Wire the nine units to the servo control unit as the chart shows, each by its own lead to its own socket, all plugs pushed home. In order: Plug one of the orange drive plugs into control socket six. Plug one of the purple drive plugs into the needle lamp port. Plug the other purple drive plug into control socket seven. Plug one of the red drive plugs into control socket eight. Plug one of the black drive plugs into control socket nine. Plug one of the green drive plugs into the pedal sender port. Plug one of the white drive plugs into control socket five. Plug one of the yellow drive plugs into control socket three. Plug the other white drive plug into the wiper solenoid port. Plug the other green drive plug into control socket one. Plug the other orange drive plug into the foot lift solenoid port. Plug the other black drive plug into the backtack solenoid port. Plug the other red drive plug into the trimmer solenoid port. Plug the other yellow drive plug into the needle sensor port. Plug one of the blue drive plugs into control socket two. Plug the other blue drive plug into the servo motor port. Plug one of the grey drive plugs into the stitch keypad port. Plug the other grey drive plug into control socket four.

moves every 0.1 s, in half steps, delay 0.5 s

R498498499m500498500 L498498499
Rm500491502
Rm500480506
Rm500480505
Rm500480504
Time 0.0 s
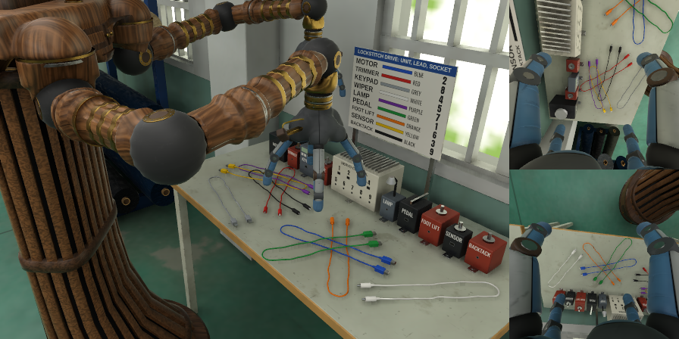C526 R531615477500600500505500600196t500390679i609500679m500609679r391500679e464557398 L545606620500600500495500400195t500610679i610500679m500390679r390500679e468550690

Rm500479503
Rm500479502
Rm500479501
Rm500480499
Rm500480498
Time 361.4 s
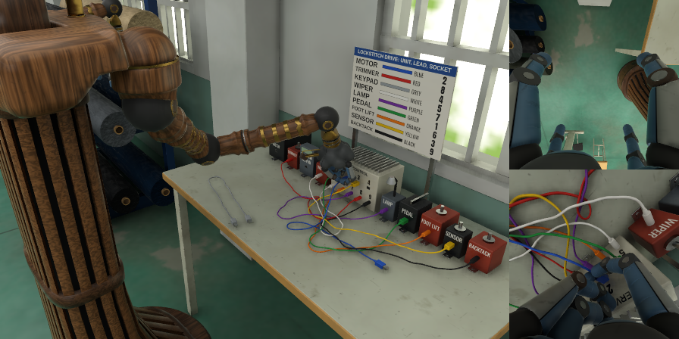C526 R574684601528594520575466556000t500532625i509497663m499471569r490498663e454643585 L353614720500600500599500486195t500610679i610500679m500390679r390500679e270563659

Ri504500503r496501503
Ri504500503
Ri504500503r496500503
Ri504501503r496500503
Ri504500502
Ri504500502r496500502
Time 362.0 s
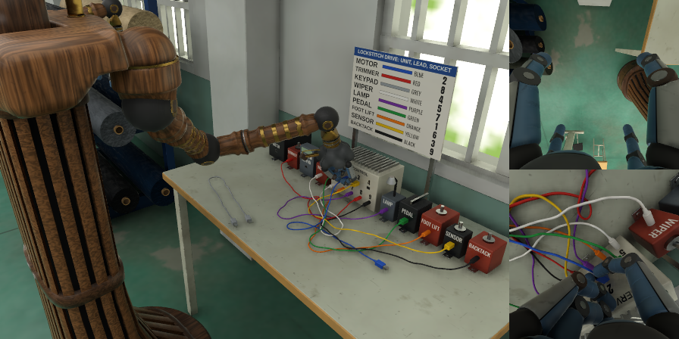C526 R574684601528594520575466556000t500532625i513500664m499471569r487500664e454643585 L353614720500600500599500486195t500610679i610500679m500390679r390500679e270563659

Ri504500502r496500502
Ri504500502r496501502
R499498496i505501503r495501503
R494488492i505501503r495501503
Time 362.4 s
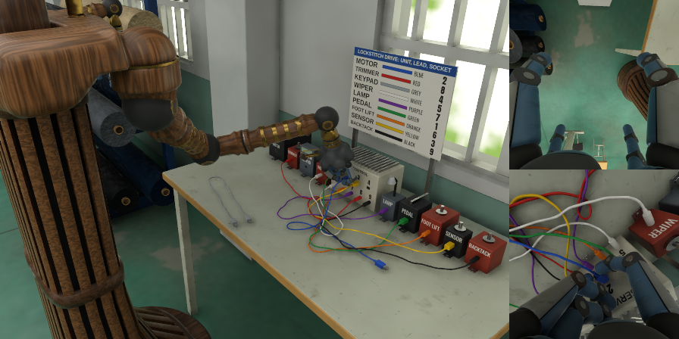C526 R574684601528594520575465556000t500532625i518500668m499471569r484500667e454643585 L353614720500600500599500486195t500610679i610500679m500390679r390500679e270563659

R486474485i505501503r495500503
R478454463500506500500i505500503r495499503
R476442439500512500500i505500502r495499503e488490511
R488456414502524501500i504499502r495500503e496492507
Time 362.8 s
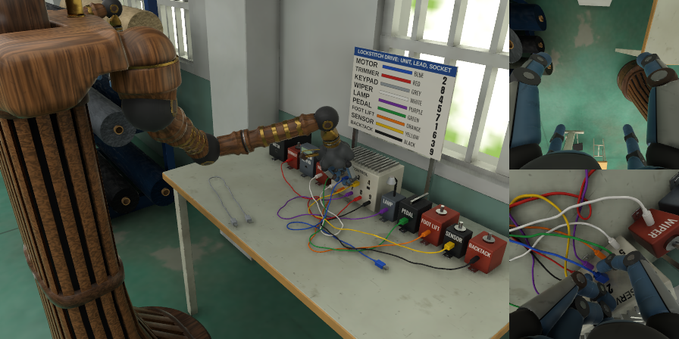C526 R574684601528594520575465556000t500532625i521500669m499471569r481500668e454643585 L353614720500600500599500486195t500610679i610500679m500390679r390500679e270563659

R506480399502536501500r495500502e506498500
R516496400500546500500r496500502e507500498
R517500409500550500500i501500501r497500502e504498501
R513500420499550497500e503496503
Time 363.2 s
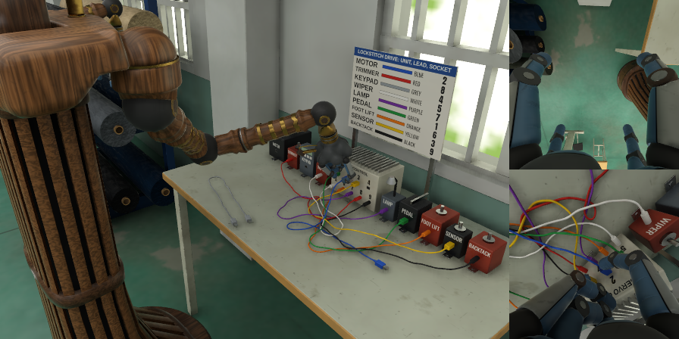C526 R570674591530593519578464551000t500532626i528500673m499471569r474500673e451642586 L353614720500600500599500486195t500610679i610500679m500390679r390500679e270563659

R512500426499550497500i501500501r498500501
R510498430499552497500i501500501r498500501
R510498430499552497500i501500501r498500501
R512500430499550497500i501500501
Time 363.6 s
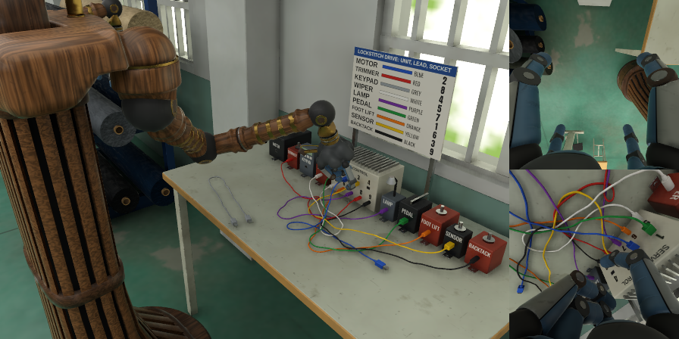C526 R573673571535593509591464521000t500532626i530500674m499471569r470500675e452642586 L353614720500600500599500486195t500610679i610500679m500390679r390500679e270563659

R514500431499550497500i501500501r499500501
R514500431499550497500i501500501r499500501e522484505
R512500430499550497500i501500501r499500501e525482506
R513500428499550497500i501500501r499500501
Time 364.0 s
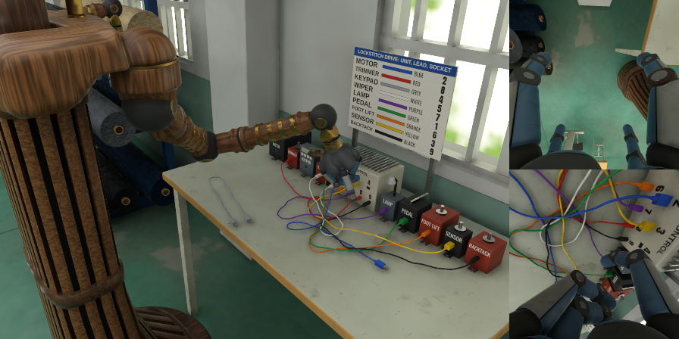C526 R575672555537593495591462486000t500532625i531500676m499471569r468500676e454640587 L353614720500600500599500486195t500610679i610500679m500390679r390500679e270563659

R513502427496550499500i501500501r499500501
R515510416496548499500i501500501r499500501
R517520409499544497500i501500501
R517534409499534497500i501500501e545506479
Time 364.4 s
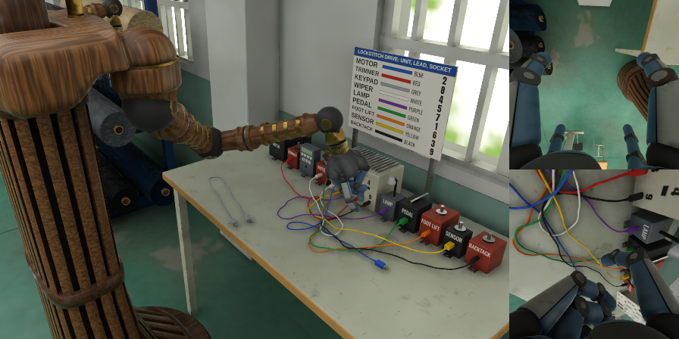C526 R578673540534592481579461453000t500532625i532500677m499471569r467500677e459637588 L353614720500600500599500486195t500610679i610500679m500390679r390500679e270563659

R513544420498524499500i501500501e535512476
R507550446498514499500e516520478
R504548474
R499536489
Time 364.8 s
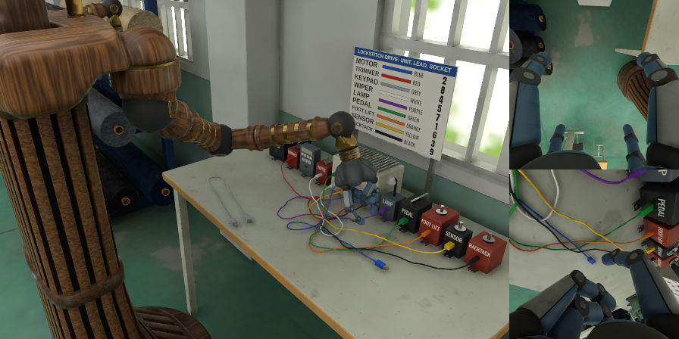C526 R581676521526591469558459429000t500532626i534500678m499471569r465500679e470636585 L353614720500600500599500486195t500610679i610500679m500390679r390500679e270563659

R499520497501500498500
hold
R501504498
hold
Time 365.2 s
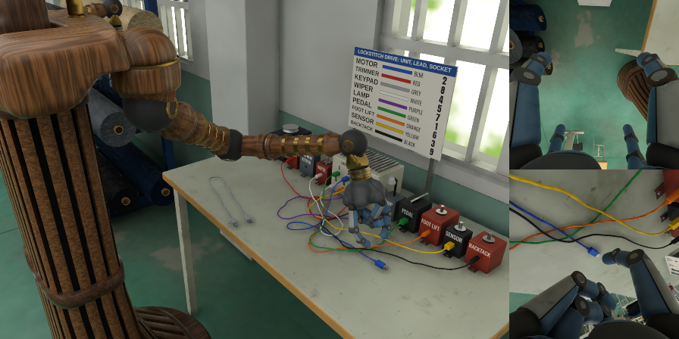C526 R582685512523591466551459425000t500532625i535500679m499471569r465500679e475639581 L353614720500600500599500486195t500610679i610500679m500390679r390500679e270563659

hold
hold
R500512500500496500500
R502528501499494502500
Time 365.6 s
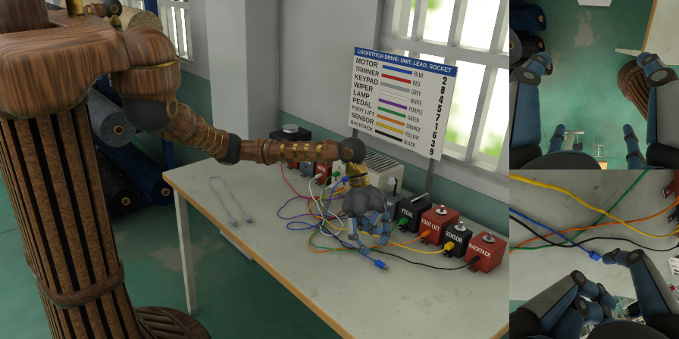C526 R582688512524591466551458425000t500532626i535500679m499471569r465500679e474641580 L353614720500600500599500486195t500610679i610500679m500390679r390500679e270563659

R502540501499494502500
R503544499500494500500
R501536498
R498524499
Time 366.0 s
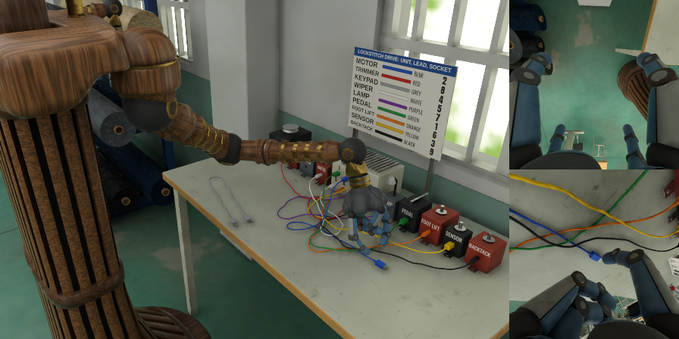C526 R582689512524591466552458425000t500532625i535500679m499471569r465500679e473641580 L353614720500600500599500486195t500610679i610500679m500390679r390500679e270563659

R498510499
hold
hold
hold
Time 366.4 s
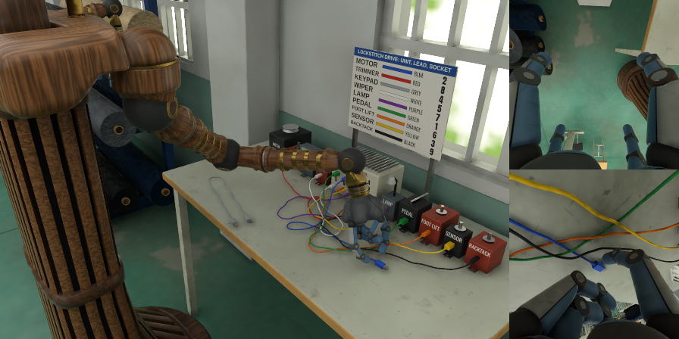C526 R583698512525591466555458427000t500532625i535500679m499471569r465500679e471646577 L353614720500600500599500486195t500610679i610500679m500390679r390500679e270563659

hold
Ri499500500r501500500
Ri498500499r502500499
hold
Ri498500499r502500499
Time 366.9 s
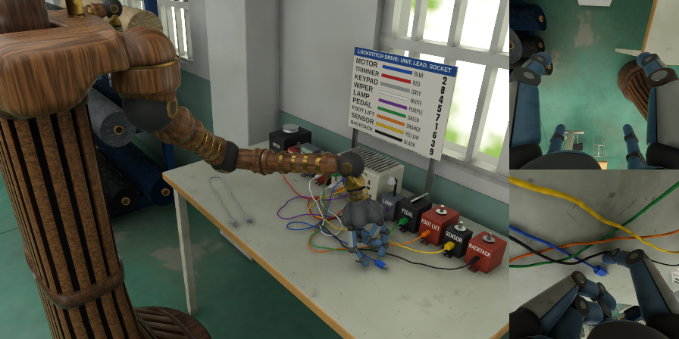C526 R583699512525591467555458427000t500532626i533500678m499471569r467500678e471646577 L353614720500600500599500486195t500610679i610500679m500390679r390500679e270563659

Ri498500499r502500499
Rr502500499
Ri498500499r502500499
Ri498500499r502500499
Ri498500499r502500499
Ri498500499r502500499
Ri498500499r502500499
Ri498500499r502500499
R501504496i483500491r517500491
R504518493
R506530489502502501500i484500491r516500491e506504496
R503522490i485500489r515500489e505500497
Ri485500489r515500489
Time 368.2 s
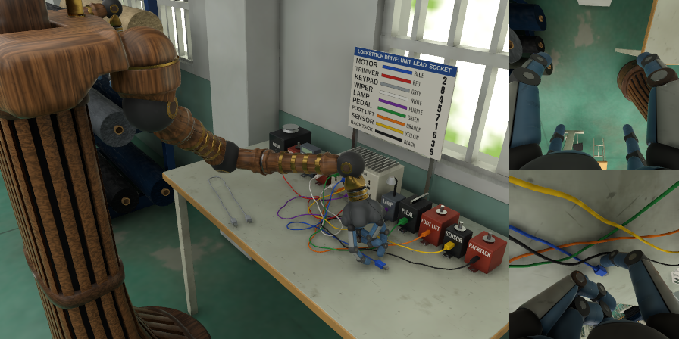C526 R583699512525591467555458427000t500532626i529500676m499471569r472500675e471646577 L353614720500600500599500486195t500610679i610500679m500390679r390500679e270563659

Ri486499488r514499488
Ri486499488r514499488
R501494498
R501486498499500497500
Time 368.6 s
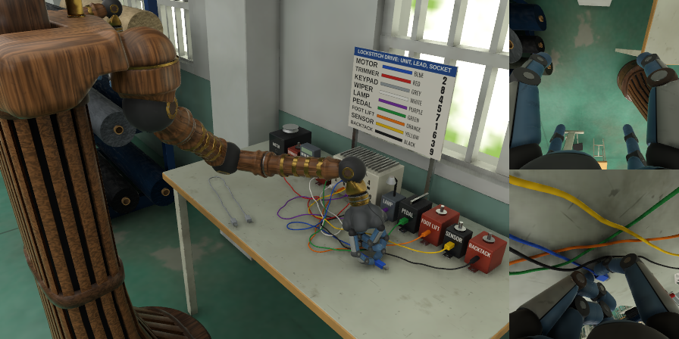C526 R584703511524591467554459427000t500532625i510500665m499471569r490500665e472647576 L353614720500600500599500486195t500610679i610500679m500390679r390500679e270563659

R501472498495500496500
R499464497492500493500
R498470499492500493500
R499482497492500493500
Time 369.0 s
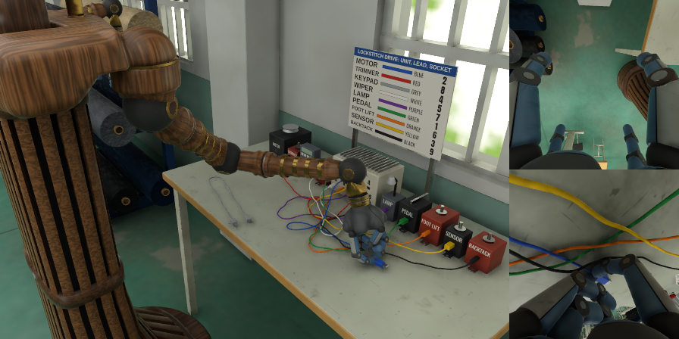C526 R584703511524591467554459427000t500532625i509500664m499471569r491500664e472647576 L353614720500600500599500486195t500610679i610500679m500390679r390500679e270563659

R501492498495500496500
hold
hold
hold
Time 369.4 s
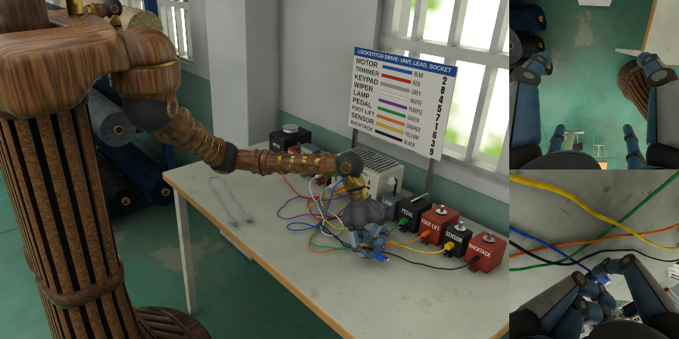C526 R584696511529588462552452429000t500532625i509499664m499471569r491499664e469647577 L353614720500600500599500486195t500610679i610500679m500390679r390500679e270563659

hold
hold
R491500489500504500500
R480502479502508501500
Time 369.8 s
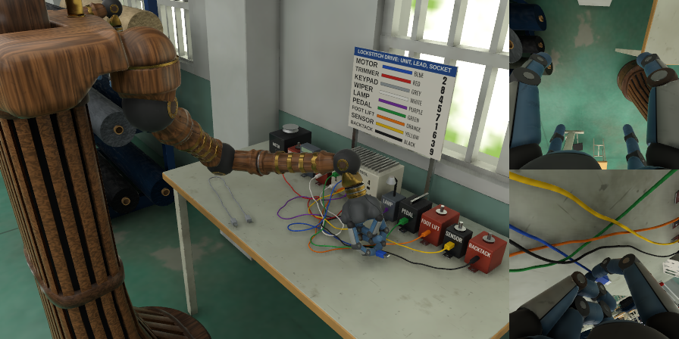C526 R584696511530587460552451430000t500532625i509499664m499471569r491499664e468648576 L353614720500600500599500486195t500610679i610500679m500390679r390500679e270563659

R464504461503514503500
R449504443505522504500e503494505
R442504439507524504500
R439504442505526504500
R433502449503526503500
R428500457503526503500
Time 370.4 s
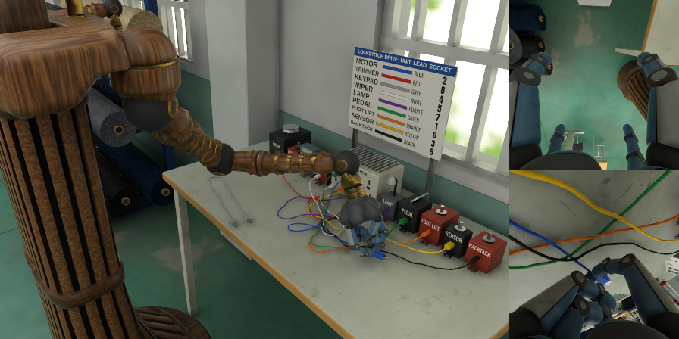C526 R579696507526588460548452427000t500532625i509499664m499471569r491499664e467649576 L353614720500600500599500486195t500610679i610500679m500390679r390500679e270563659

R424500469503526503500
R421498476501528503500e471490518
R419496484499526502500e463488522
R416496492497524501500e457488524
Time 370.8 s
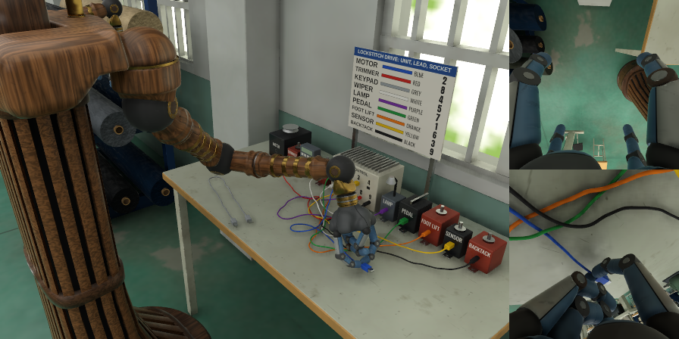C526 R565697495517590459534456417000t500532625i509499664m499471569r491499664e466648577 L353614720500600500599500486195t500610679i610500679m500390679r390500679e270563659

R416494500497524501500e450488524
R417492509499522502500
R421490516497518501500
R423490523497514503500
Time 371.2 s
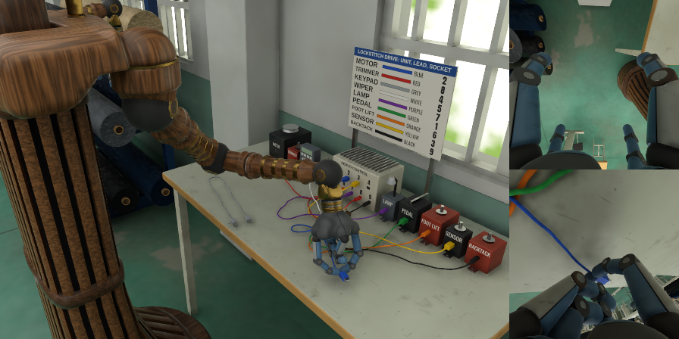C526 R550697490510590458519457412000t500532625i509499664m499471569r491499664e459647580 L353614720500600500599500486195t500610679i610500679m500390679r390500679e270563659

R424488532497512503500
R426486533497512501500
R433488531497510501500
R443490528497510503500
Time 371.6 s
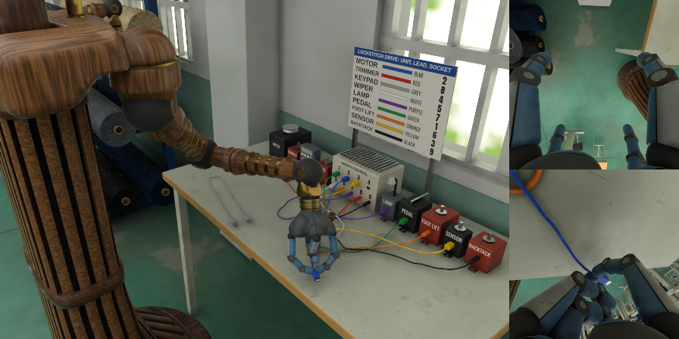C526 R532695491503590456504456410000t500532625i509499664m499471569r491499664e447644585 L353614720500600500599500486195t500610679i610500679m500390679r390500679e270563659

R460494519
R477496512499504502500
R491498503
R498500499
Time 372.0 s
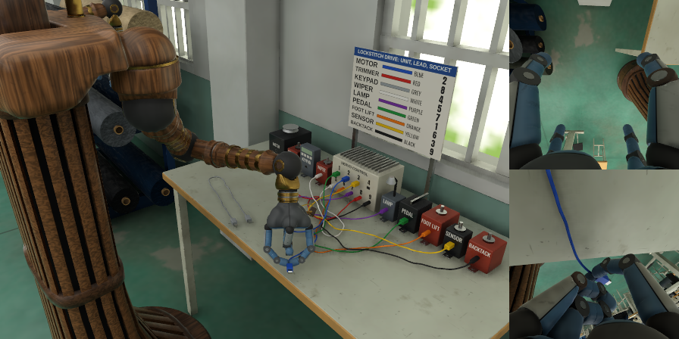C526 R513692498499589454496454411000t500532625i509499664m499471569r491499663e430639590 L353614720500600500599500486195t500610679i610500679m500390679r390500679e270563660

hold
hold
hold
hold
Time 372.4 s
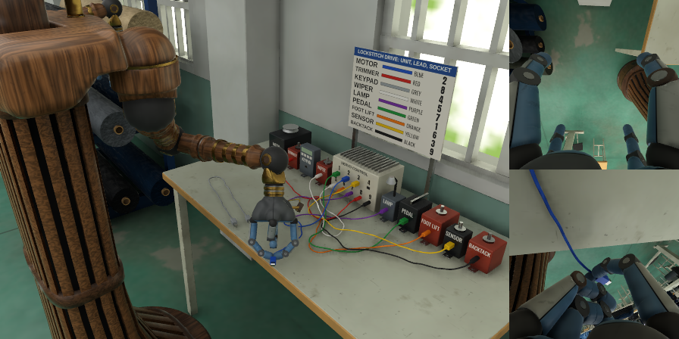C526 R507691501497588453493453412000t500532625i509499664m499471569r491499663e424636592 L353614720500600500599500486195t500610679i610500679m500390679r390500679e270563660

hold
hold
R501500498
hold
hold
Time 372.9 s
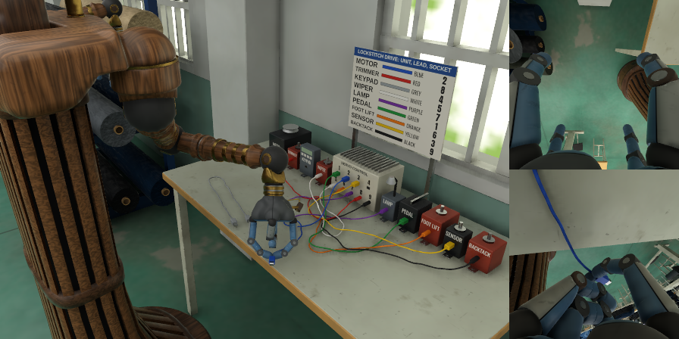C526 R507691502496588453493453412000t500532625i509499663m499471569r491499663e424636592 L353614720500600500599500486195t500610679i610500679m500390679r390500679e270563659

R499494510500492500500
R497484528498484499500
R492468556496468501500
R489454578494456500500
R488448589492450498500
R490448589492448498500
R490450587492448498500
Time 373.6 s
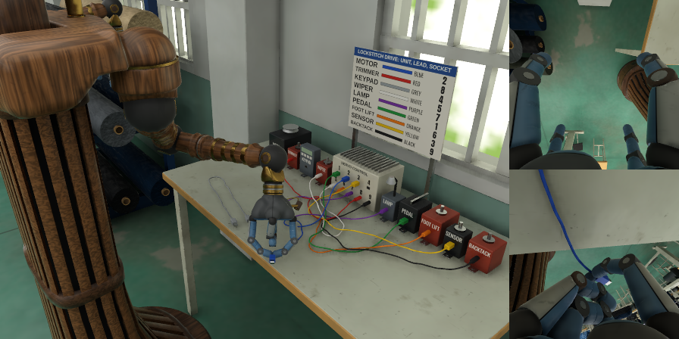C526 R507689506501588452501452412000t500532625i509499663m499471569r491499663e420635592 L353614720500600500599500486195t500610679i610500679m500390679r390500679e270563659

R490450587492450498500
R490450587492450498500
R490452589495448496500
R491462598499450497500
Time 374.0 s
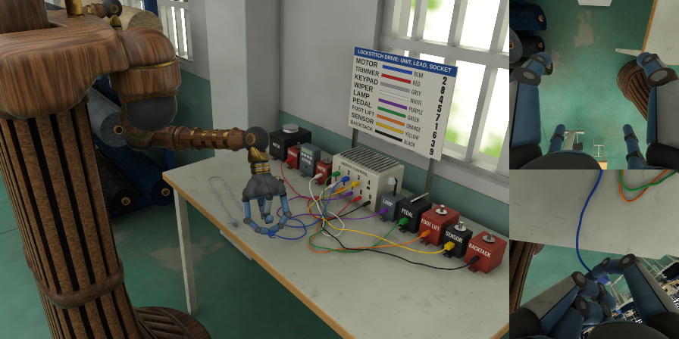C526 R505678526521585451533447422000t500532625i509499663m499471569r491499663e394630587 L353614720500600500599500486195t500610679i610500679m500390679r390500679e270563660

R491474606500454500500
R491488611501460503500
R491500611503464503500
R491504611504464506500
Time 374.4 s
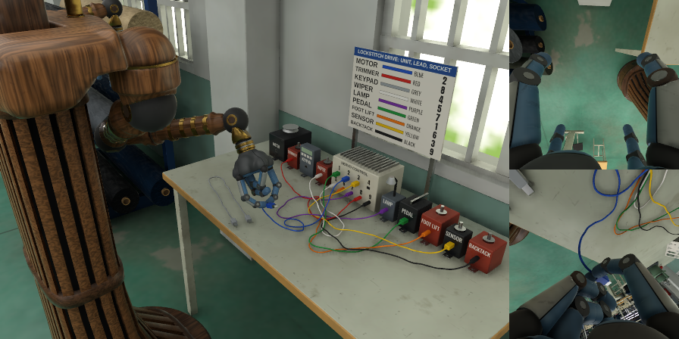C526 R504667547541582459558443442000t500532625i509499663m499471569r491499663e375627578 L353614720500600500599500486195t500610679i610500679m500390679r390500679e270562660

R491502611506462508500
R493498611506460508500
R493498611504460508500e502482513
R493500611504460508500e506478519
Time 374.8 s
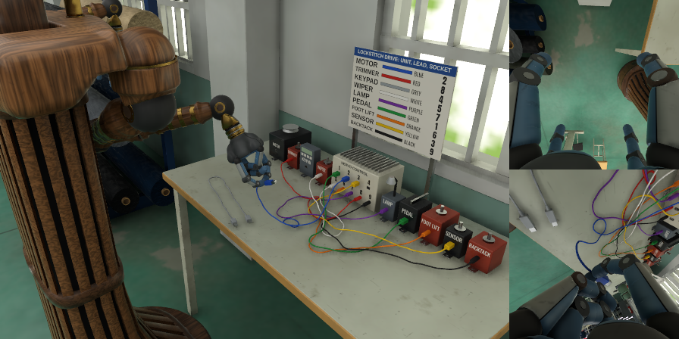C526 R502665572549583473574444462000t500532625i509499663m499471569r491499663e368625573 L353614720500600500599500486195t500610679i610500679m500390679r390500679e270562660

R492500613504460508500e512482521
R493498611504460508500e519482525
R493498611503460509500e522480528
R493498611501460509500e529478533
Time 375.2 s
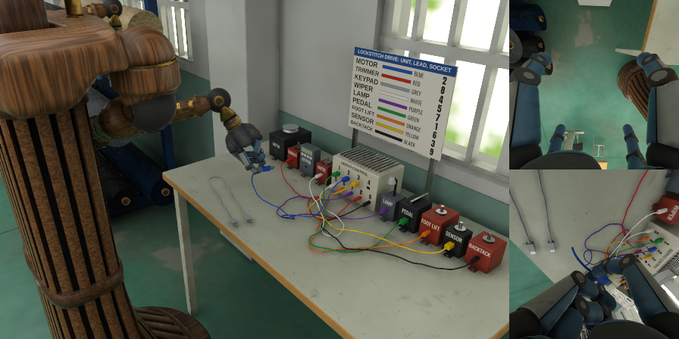C526 R501665598549587489585450485000t500532625i509499663m499471569r491499663e368621575 L353614720500600500599500486195t500610679i610500679m500390679r390500679e270562660

R493500611501460509500e533478534
R495500612501460509500e537480535
R495502612499462508500e543480537
R494514608499464508500e546486534
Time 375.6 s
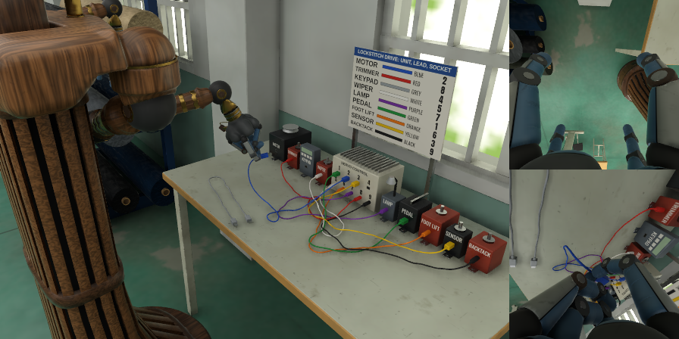C526 R499665621545589502589455507000t500532625i509499663m499471569r491499663e372617581 L353614720500600500599500486195t500610679i610500679m500390679r390500679e270562660

R494530601500466506500e548496528
R496550589503472505500e548508522
R498566577503478505500e547516517
R502576566501482504500e550522514
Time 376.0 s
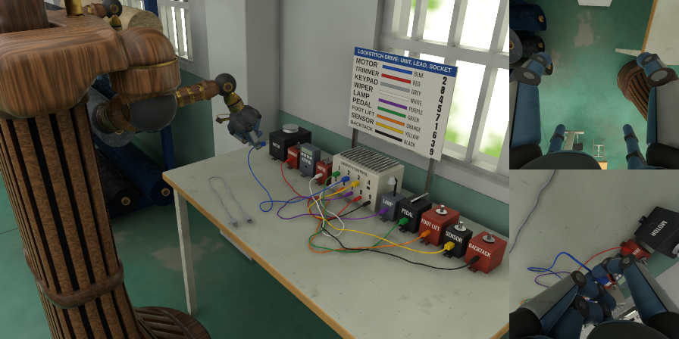C526 R497666650536592514584461537000t500532625i509499663m499471569r491499663e380612588 L353614720500600500599500486195t500610679i610500679m500390679r390500679e270563660

R509578558501486503500e553524513
R521570551503490503500
R530560543
R538546533502498501500
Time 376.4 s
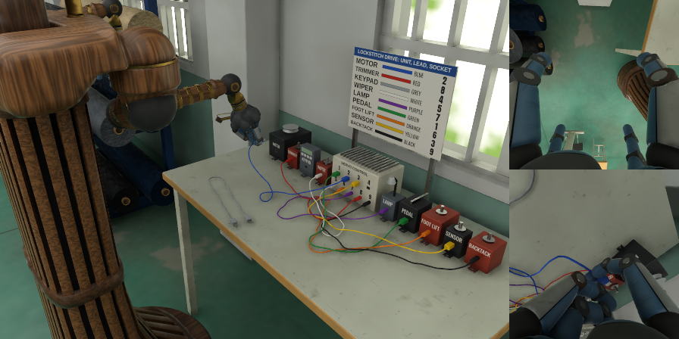C526 R496676668530594519578465552000t500532625i509499663m499471569r491499663e390613594 L353614720500600500599500486195t500610679i610500679m500390679r390500679e270562659

R536532524
R527518513
R517510506
R508504501
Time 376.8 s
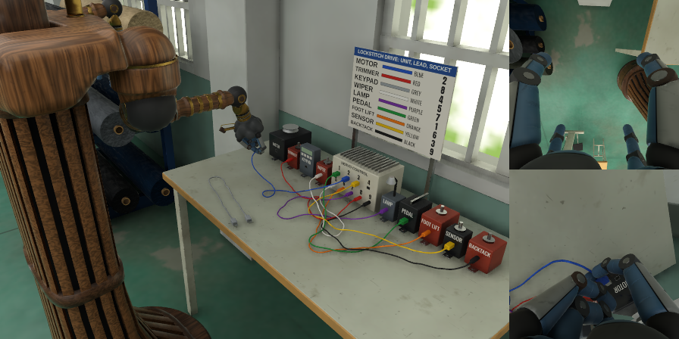C526 R500691680527594520574467558000t500532625i509499663m499471569r491499663e403617597 L353614720500600500599500486195t500610679i610500679m500390679r390500679e270562659

hold
R503500497502500501500
hold
R501498496
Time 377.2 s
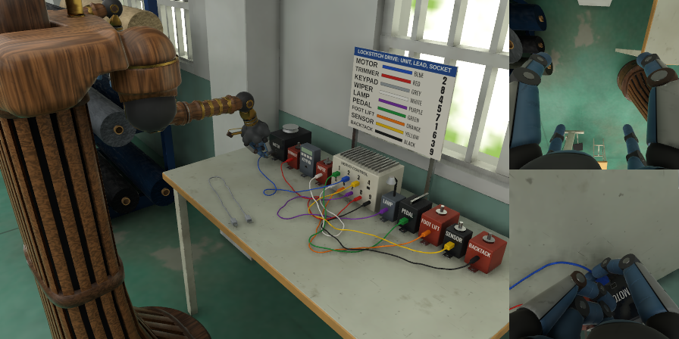C526 R505696685527594520574466559000t500532625i509499663m499471569r491499663e411619598 L353614720500600500599500486195t500610679i610500679m500390679r390500679e270562659

hold
hold
hold
hold
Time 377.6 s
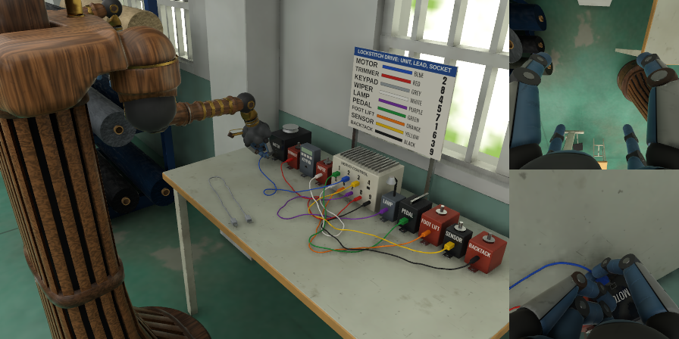C526 R506697685527594521574466558000t500532625i509499663m499471569r491499663e412619598 L353614720500600500599500486195t500610679i610500679m500390679r390500679e270562659

R499496497
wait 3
R503498499
R504498499
R508498502
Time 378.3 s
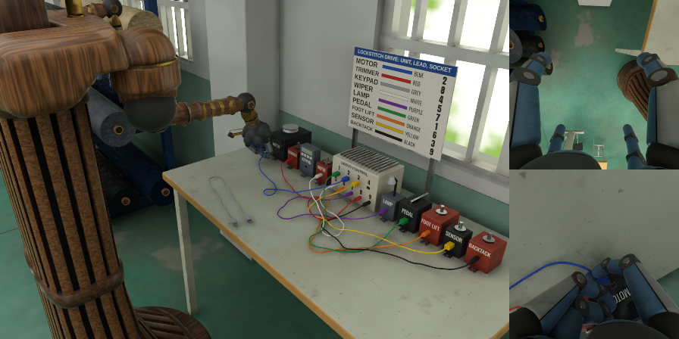C526 R506696685527594521574466558000t500532625i509499663m499471569r491499663e411619598 L353614720500600500599500486195t500610679i610500679m500390679r390500679e270562659

R511500506
R511500506
R509498505
R508496502
R506498502
